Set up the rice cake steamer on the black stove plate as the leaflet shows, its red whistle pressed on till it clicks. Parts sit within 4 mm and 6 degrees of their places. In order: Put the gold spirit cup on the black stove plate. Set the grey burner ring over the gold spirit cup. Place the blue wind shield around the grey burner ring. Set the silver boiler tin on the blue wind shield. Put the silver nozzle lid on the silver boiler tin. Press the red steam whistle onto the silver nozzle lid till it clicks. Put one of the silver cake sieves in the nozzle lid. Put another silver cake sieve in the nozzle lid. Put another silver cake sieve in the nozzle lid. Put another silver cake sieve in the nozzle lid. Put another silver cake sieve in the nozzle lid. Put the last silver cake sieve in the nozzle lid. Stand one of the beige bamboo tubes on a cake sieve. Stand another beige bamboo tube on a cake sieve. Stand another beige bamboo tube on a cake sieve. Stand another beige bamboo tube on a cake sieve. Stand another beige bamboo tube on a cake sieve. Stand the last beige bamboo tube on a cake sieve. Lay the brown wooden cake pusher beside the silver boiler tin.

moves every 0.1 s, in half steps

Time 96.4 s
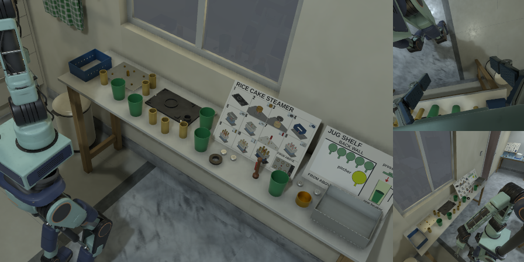C544 R335768585500600500417499556138e364644521

hold
B500499500
B502496500
B504493500
B506489500
B507486500
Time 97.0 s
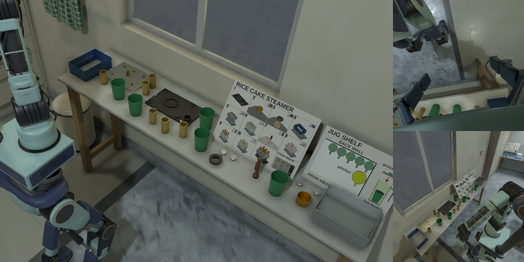C544 R338768584500600500417500556138e367644520

B509482500
B511479500
B512476500
B513474500
B515471500
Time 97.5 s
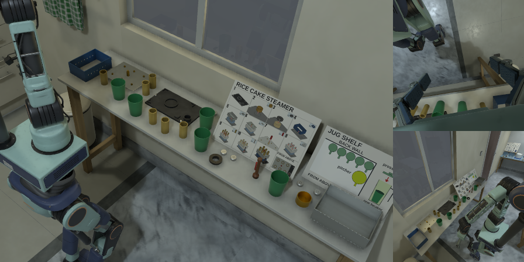C544 R351768583500600500417500556138e380644519

B516468500
B517466500
B518464500
B519464500
B519463500
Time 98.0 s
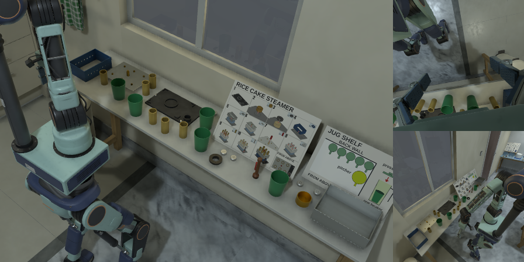C544 R372768580500600500417499556138e401644516

B519462500
B520461500
B520461501
B520461501
B519462500
